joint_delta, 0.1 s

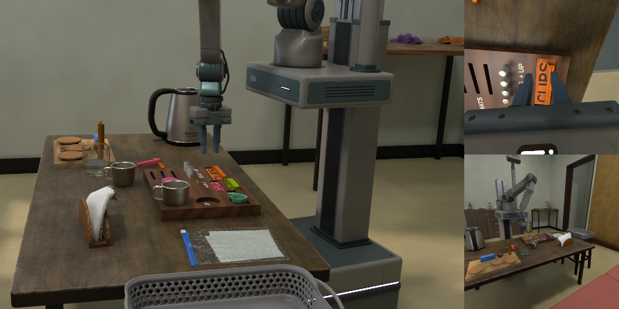R joints -25 59 -20 138 130 25 -28, 347 27 89, 0 2 -100, -100 0 0, 27. Torso joints 439. Base. Camera 985 1555 512, -41 -88 -26, -91 41 4

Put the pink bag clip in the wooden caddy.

R596494483438279491411500 T499 B500500500
